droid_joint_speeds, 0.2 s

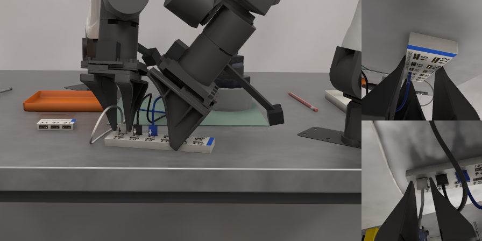R joints 53 25 94 47 96 24, 300 12 28, 23 12 -97, -47 88 0, 21. L joints 39 -13 146 11 77 -18, 266 99 14, 29 -53 -80, 87 49 -1, 39. Camera 826 559 230, -75 -61 -25, -64 77 1

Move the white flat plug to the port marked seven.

[0.00, 0.00, 0.04, -0.06, 0.01, -0.01, 0.72, 0.00, 0.00, 0.00, 0.00, 0.00, 0.00, 0.61]
